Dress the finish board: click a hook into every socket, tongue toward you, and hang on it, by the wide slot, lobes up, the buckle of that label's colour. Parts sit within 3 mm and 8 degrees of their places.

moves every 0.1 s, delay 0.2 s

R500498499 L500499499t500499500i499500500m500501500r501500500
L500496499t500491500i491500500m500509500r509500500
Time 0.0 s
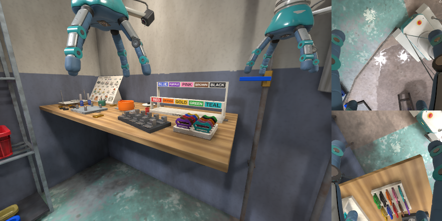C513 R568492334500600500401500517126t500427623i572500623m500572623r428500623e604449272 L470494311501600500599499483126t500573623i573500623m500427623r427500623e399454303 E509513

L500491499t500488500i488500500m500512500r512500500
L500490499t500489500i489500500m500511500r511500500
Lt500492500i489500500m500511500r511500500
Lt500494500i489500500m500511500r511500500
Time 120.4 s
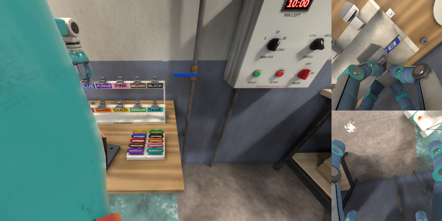C535 R622484250501600500444500583126t500427623i572500623m500572623r428500623e603461189 L394557409500600501400500499013t500513622i514500622m500487621r487500622e394498337 E555535

L498500499
L498496499
hold
hold
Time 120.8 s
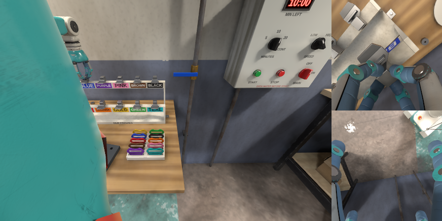C535 R622484250501600500444501583126t500427623i572500623m500572623r428500623e603461188 L394556408500600500400500499013t500513622i514500622m500487621r486500622e394498336 E555535

hold
L499498499t500482489i473500482m500525483r527500482
L499499499t500501500i499500500m500501500r501500500
Lt500501500i501500500m500499500r499500500
L499498500t500502500i502500500m500498500r498500500
L499492500t500503499i503500499m500497499r498500499
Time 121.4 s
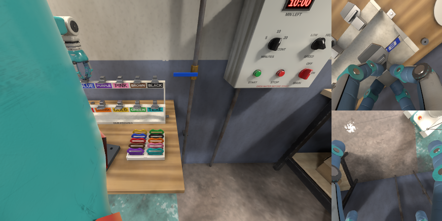C535 R622484250501600500444501583126t500427623i572500623m500572623r428500623e603461188 L394556408500600500400500499015t500515622i514500623m500487622r485500623e394498336 E555535

L499485498t500507500i508500500m500493500r492500500
L500482490t500507501i508500500m500491500r492500500
L501486480m500493501
L505493468501500500500
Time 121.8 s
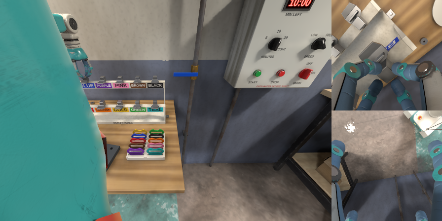C535 R622484250501600500444501583126t500427623i572500623m500572623r428500623e603461187 L394553408500600500400500499024t500519622i519500623m500482622r482500623e393496335 E555535

L511499460t500501500
L522505459502500499500t500501500
L533509462502500499500
L538511466502500500500
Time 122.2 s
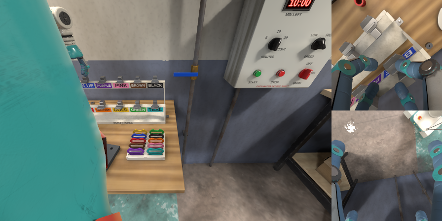C535 R622484250501600499444501583126t500427623i572500623m500572623r428500623e603461188 L396550395499600501400499499035t500524623i525500623m500476623r475500623e382498323 E555535

L540513467503501500500
L540513467503501499500
L539513467503500499500
L539513467503500499500
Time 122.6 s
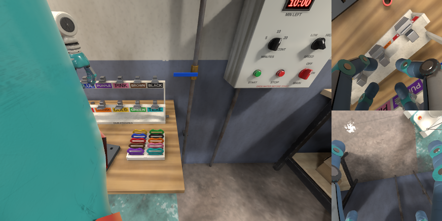C535 R622484250501600499444501583126t500427623i572500623m500572623r428500623e603461188 L412555379499600505400499499036t500525623i525500623m500476623r475500623e378504312 E555535

L540513467503501499500
L540513468503501500500e508519491
L539513467503500500500e511521493
L539512467503500499500e512520495
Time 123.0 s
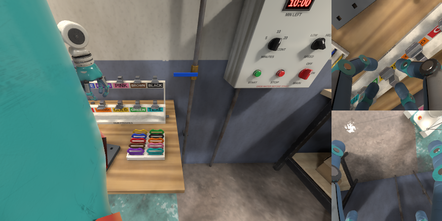C535 R622484250501600500444501583126t500427623i572500623m500572623r428500623e603461188 L429561365500599510400500500036t500525623i525500623m500476623r475500623e379511307 E555535

L539512467503501499500e514521497
L539513467503501500500
L540513467503500500500
L539513467502500500500
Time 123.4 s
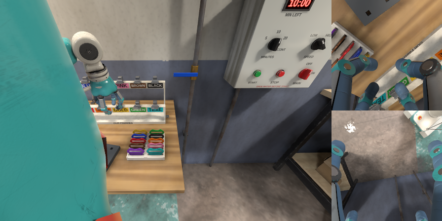C535 R622484250501600500444501583126t500427623i572500623m500572623r428500623e603461188 L446567350500599515400500500036t500525623i525500623m500476623r475500623e384520304 E555535

L538515468501500500500
L534517471
L529519476
L519518484e516515490
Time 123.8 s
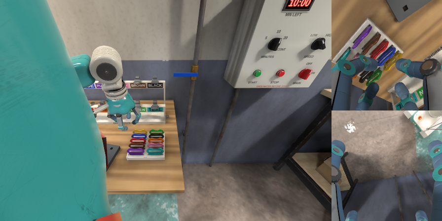C535 R622484250501600500444501583126t500427623i572500623m500572623r428500623e603461188 L464574336500598519400500500036t500525623i525500623m500476623r475500623e395531305 E555535

L509514491e508508491
L503507496
L500501499
hold
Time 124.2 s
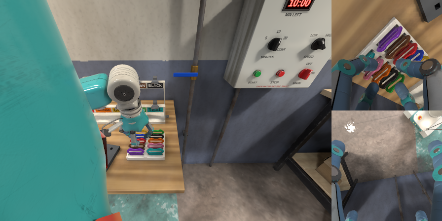C535 R622484250501600500444501583126t500427623i572500623m500572623r428500623e603461188 L473582328500598519400500500036t500525623i525500623m500476623r475500623e402537302 E555535

hold
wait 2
L499498500501500500500
hold
hold
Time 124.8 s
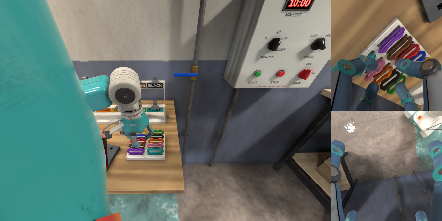C535 R622484250501600500444501583126t500427623i572500623m500572623r428500623e603461188 L473582328500598519400500500036t500525623i525500623m500476623r475500623e403538301 E555535

hold
Lt500522500i491500501m500484501r510500501
Lt500535500m500478503
Lt500531500i489500500m500478502r511500500
Lt500528496i492500499m500478500r507500499
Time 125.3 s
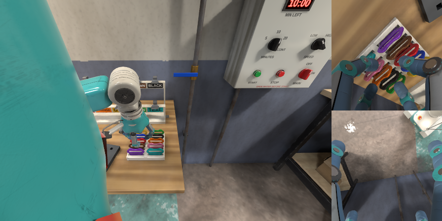C535 R622484250501600500444501583126t500427623i572500623m500572623r428500623e603461188 L473582328500598519400500500055t500537624i522500624m500469624r479500624e402537301 E555535

Lt500527491m500477497
Lt500523491m500477495
Lt500517493m500478494
Lt500511495m500478491
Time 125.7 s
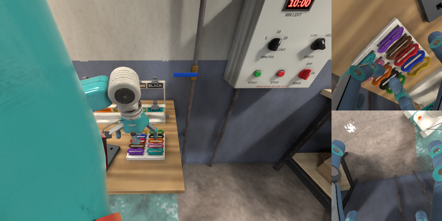C535 R622484250501600500444501583126t500427623i572500623m500572623r428500623e603461188 L473582328500598519400500500113t500571620i513500623m500444625r487500624e402537301 E555535

Lt500509495m500481491r501500500
Lt500509494m500485492
Lt500508494m500489494
Lt500508494m500492495
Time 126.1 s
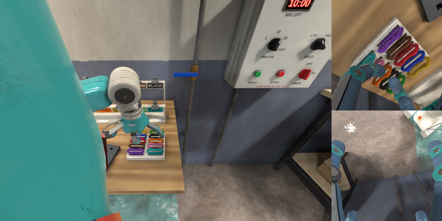C535 R622484250501600500444501583126t500427623i572500623m500572623r428500623e603461188 L473582328500598519400500500126t500591611i512500623m500415615r488500623e402537301 E555535

L499500500t500507494m500492495
L499505500m500494496
L499512500m500497497
L499519500
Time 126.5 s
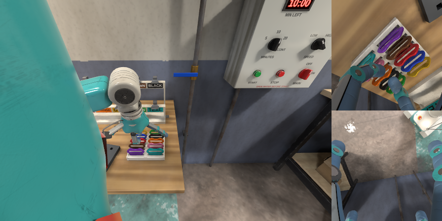C535 R622484250501600500444501583126t500427623i572500623m500572623r428500623e603461188 L473583328500598519400500500126t500600604i512500623m500403608r488500623e402537301 E555535

L499523500m500500499
L499520499m500497497
L500513500
L500506500
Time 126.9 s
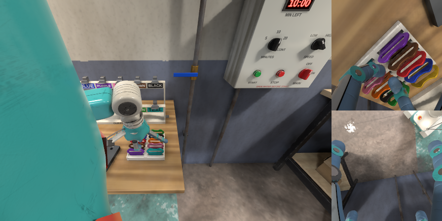C535 R622484250501600500444501583126t500427623i572500623m500572623r428500623e603461188 L473591329500598519400500500126t500600604i512500623m500404609r488500623e402538300 E555535

hold
Lm500498498
hold
L500499499m500499499
L500504499
L500510500
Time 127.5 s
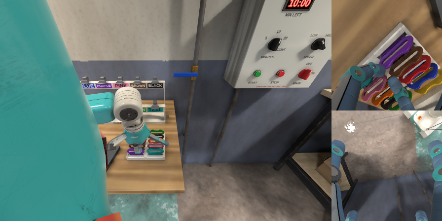C535 R622484250501600500444501583126t500427623i572500623m500572623r428500623e603461188 L473594329500598519400500500126t500600604i512500623m500402607r488500623e403538299 E555535

L500511500
L500509500
L499505500
hold
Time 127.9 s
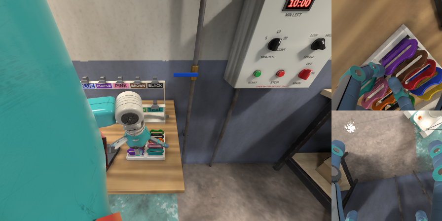C535 R622484250501600500444501583126t500427623i572500623m500572623r428500623e603461188 L473598329500598519400500500126t500600604i512500623m500402606r488500623e403539299 E555535

hold
L500499499
Li492500498r508500497
hold
hold
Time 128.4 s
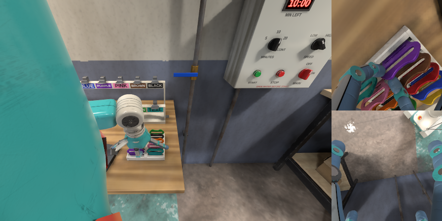C535 R622484250501600500444501583126t500427623i572500623m500572623r428500623e603461188 L473600329500598519400500500126t500600604i512500623m500402606r488500623e403539298 E555535

Li493500497r506500498
Li490500496r509500497
Li488500494r512500495
Li485500492r515500493
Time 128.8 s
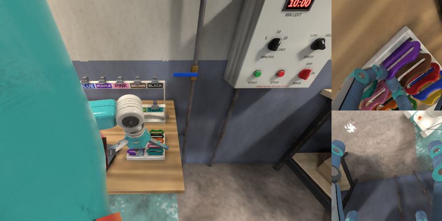C535 R622484250501600500444501583126t500427623i572500623m500572623r428500623e603461188 L473600328500598519400500500126t500601604i507500623m500402606r493500623e403539298 E555535

Li484500490r517500490
Li482500488r518500488
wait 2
L499491500
L500481500
L500470500
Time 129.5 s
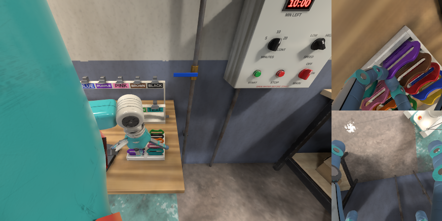C535 R622484250501600500444501583126t500427623i572500623m500572623r428500623e603461188 L473600328500598519400500500126t500601604i506500623m500402606r494500623e403539298 E555535

L499462501
L496460505
L491462511499500500500
L482470522498500500500
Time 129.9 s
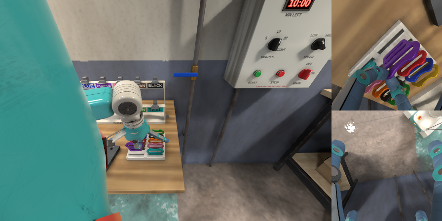C535 R622484250501600500444501583126t500427623i572500623m500572623r428500623e603461188 L473588329500598519400500500126t500601604i506500623m500402606r494500623e402538301 E555535

L474478532498500500500e483483510
L469482537498500500500e481481509
L467483539497500500500e482480511
L467483540497500501500
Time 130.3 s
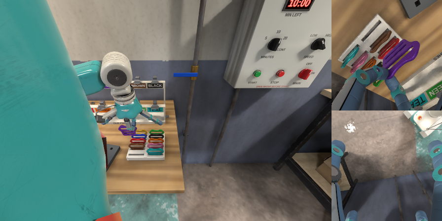C535 R622485250501600500444501583126t500427623i572500623m500572623r428500623e603461188 L467576336500598518400500500126t500601604i506500623m500402606r494500623e397532306 E555535

L467483540497499501500
L468483539497499500500
L467483539497500500500
L467483540498500501500
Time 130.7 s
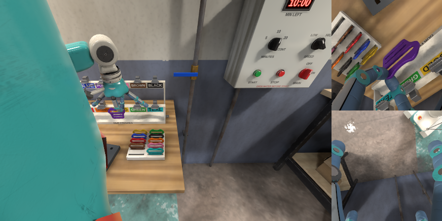C535 R622484250501600500444501583126t500427623i572500623m500572623r428500623e603461188 L452568355499599512400499500126t500601604i506500623m500402606r494500623e390522311 E555535

L467483540498499501500e498485514
L467484539498499501500
L468486539498500501500
L471491537
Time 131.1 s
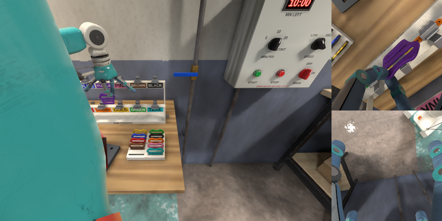C535 R622484250501600500444501583126t500427623i572500623m500572623r428500623e603461188 L438561373499600508400499499126t500601604i506500623m500402606r494500623e387514317 E555535

L475495533499500500500
L481498525
L488500516
L494500508
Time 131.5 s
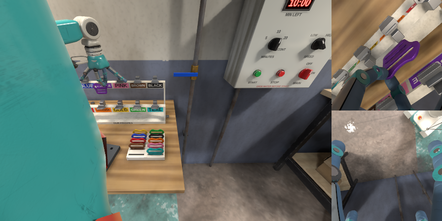C535 R622484250501600500444501583126t500427623i572500623m500572623r428500623e603461188 L425557389499600505400499499126t500601604i506500623m500402606r494500623e388508324 E555535

L498499502
hold
hold
hold
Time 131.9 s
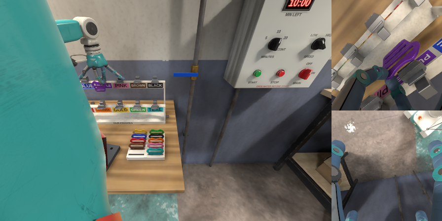C535 R622484250501600500444501583126t500427623i572500623m500572623r428500623e603461188 L422557394499600505400499499126t500601604i506500623m500402606r494500623e390507327 E555535

L500499505502500500500
L500500511504501501500
L499500513
L499500512
L500501510
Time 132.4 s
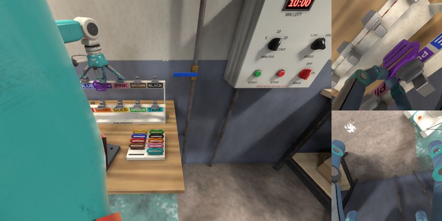C535 R622484250501600500444501583126t500427623i572500623m500572623r428500623e603461188 L422558396498600508400498500126t500601604i506500623m500402606r494500623e390507327 E555535

L499502508
L499500505
hold
hold
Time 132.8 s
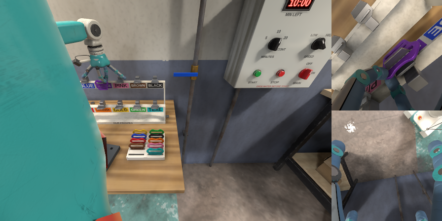C535 R622484250501600500444501583126t500427623i572500623m500572623r428500623e603461188 L422559401498600509400498500126t500601604i506500623m500402606r494500623e393507330 E555535

L500499499
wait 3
L500499499
hold
hold
Li506500500r494500500
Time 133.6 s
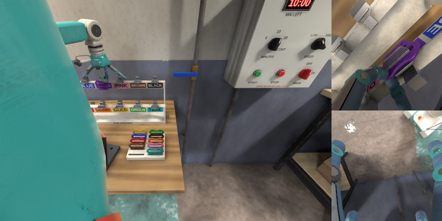C535 R622484250501600500444501583126t500427623i572500623m500572623r428500623e603461188 L422559402498600509400498500126t500601603i506500623m500402606r494500623e393507331 E555535

Li509500500r491500500
Li509500500r490500500
hold
Li501500501r499500501
Li498500501r503500501
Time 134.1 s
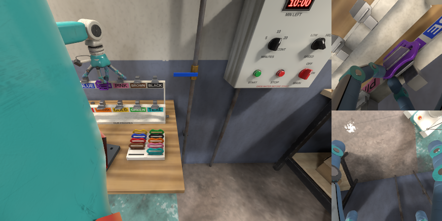C535 R622484250501600500444501583126t500427623i572500623m500572623r428500623e603461188 L422559401498600509400498500126t500601603i513500622m500402606r488500623e393507331 E555535

Li497500500
hold
hold
L499491499i499500500
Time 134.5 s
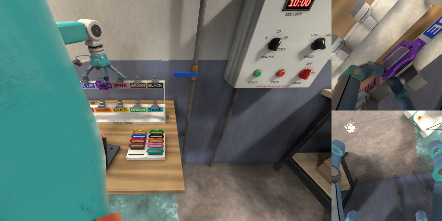C535 R622484250501600500444501583126t500427623i572500623m500572623r428500623e603461188 L422559401498600509400498500126t500601603i514500623m500402606r486500624e393507331 E555535

L500484498r500500499
L500483491
L500486481
L500492468
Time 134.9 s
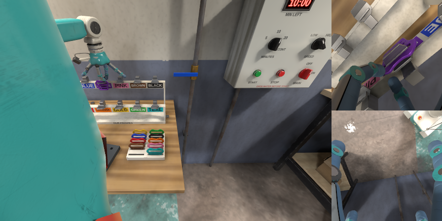C535 R622484250501600500444501583126t500427623i572500623m500572623r428500623e603461188 L422555401498600509400498500126t500601603i512500623m500402606r488500623e393506331 E555535

L500496458500500499500
L504499452501500499500
L511503451e486512468
L522510457501500500500e496516477
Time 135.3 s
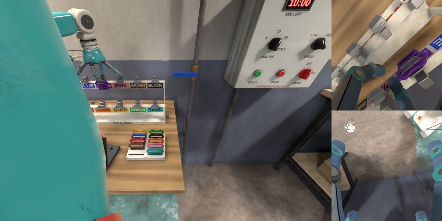C535 R622484250501600499444501583126t500427623i572500623m500572623r428500623e603461188 L422552388498600509400498500126t500601603i512500623m500402606r488500623e385506322 E555535

L532515465501500499500
L538518470501500499500
L540520473502500499500
L540520473
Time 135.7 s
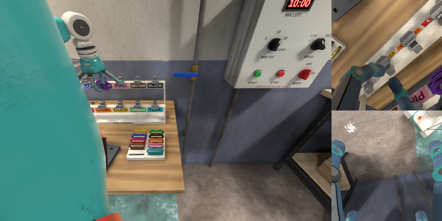C535 R622484250501600500444501583126t500427623i572500623m500572623r428500623e603461188 L431556370499599511400499500126t500601603i512500623m500402606r488500623e382512312 E555535

L539519473502500499500
L540520474
L540520474502500500500e524525499
L540520473e526526498
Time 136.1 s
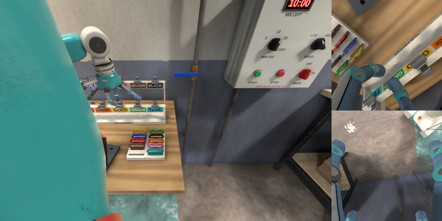C535 R622484250501600500444501583126t500427623i572500623m500572623r428500623e603461188 L447564359499599514400499500126t500601603i512500623m500402606r488500623e388520311 E555535

L540520473501500499500e527524498
L539519473502500499500e528523497
L539520474e530523495
L539521474501501499500
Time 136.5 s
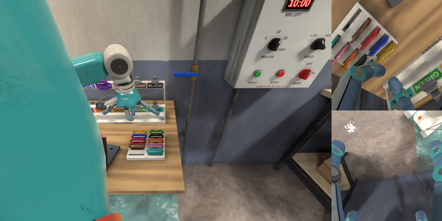C535 R622485250501600500444501583126t500427623i572500623m500572623r428500623e603461188 L467575346499599517400499500126t500601603i512500623m500402606r488500623e399531311 E555535

L538522474
L533524477
L526525482500500500500
L516521489
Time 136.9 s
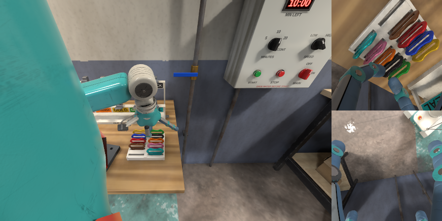C535 R622484250501600500444501583126t500427623i572500623m500572623r428500623e603461188 L484584334500598519400500500126t500601603i512500623m500402606r488500623e413541308 E555535

L508514494
L502507497
hold
hold
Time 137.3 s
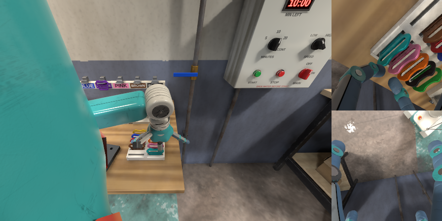C535 R622484250501600500444501583126t500427623i572500623m500572623r428500623e603461188 L492594329500598519400500500126t500601603i512500623m500402606r488500623e420545305 E555535

hold
hold
hold
L499498500
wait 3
L500505500
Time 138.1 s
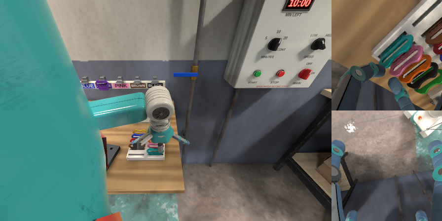C535 R622484250501600500444501583126t500427623i572500623m500572623r428500623e603461188 L492594329500598519400500500126t500601603i512500623m500402606r488500623e420545305 E555535

L500511499
L500512499
L499510499
L499505499
